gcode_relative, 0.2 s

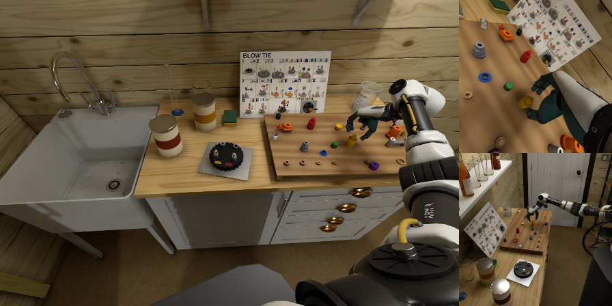R 426 -696 1020, 0 0 -100, 100 8 0, 41, tips 14 19 124, 24 75 125, 6 75 125, -10 40 66, -21 39 60. Base. Head -21 48. Camera 64 -35 1548, 62 -24 -75, -36 -93 0

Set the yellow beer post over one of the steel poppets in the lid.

G91 G1 X0.3 Y0.4 Z-19.8 A0.0 B0.0 C0.0 S38.6
M100 (thumb) 0.5 2.5 0.0
M100 (index) 0.0 -2.5 0.0
M100 (middle) 0.0 -2.8 -0.4
